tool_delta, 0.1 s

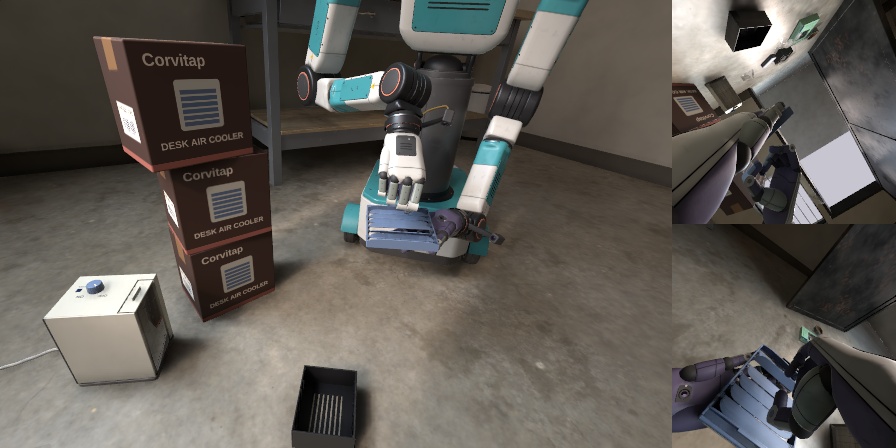R 140 259 532, 1 100 8, -4 8 -100, 7, tips 17 29 104, 18 66 105, 6 36 87, -9 32 78, -18 32 70. L 196 242 521, -32 -86 -41, 75 -49 45, 27, tips 56 -104 74, 27 -141 91, 4 -151 96, -18 -142 92, -40 -120 81. Camera 575, 3 49 87, 100 -5 0

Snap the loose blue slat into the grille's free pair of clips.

R489497484499503505506t500496500i499504500m500500500r500500499l501500500 L500500500500500500501t500501500i500500501m500500501r500500500l500502502
